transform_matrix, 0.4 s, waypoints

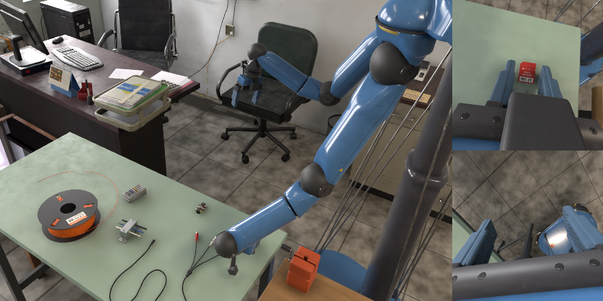R 587 -206 1050, 16 2 -99, -60 -79 -12, 94. L 368 302 818, -12 -76 -64, -99 15 0, 36. Base. Camera 134 1196 1852, 29 -76 -58, -93 -37 3
right matrix: 0.783 -0.601 0.164 0.587 -0.611 -0.791 0.020 -0.206 0.117 -0.116 -0.986 1.050; gripper: 0.094
left matrix: -0.098 -0.988 -0.118 0.368 -0.631 0.154 -0.760 0.302 0.770 0.000 -0.639 0.818; gripper: 0.036
base: 0.000 0.000 0.000

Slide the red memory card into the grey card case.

right matrix: 0.783 -0.601 0.163 0.587 -0.611 -0.791 0.019 -0.205 0.117 -0.115 -0.986 1.050
left matrix: -0.098 -0.988 -0.118 0.367 -0.631 0.154 -0.760 0.303 0.770 0.000 -0.639 0.817; gripper: 0.000
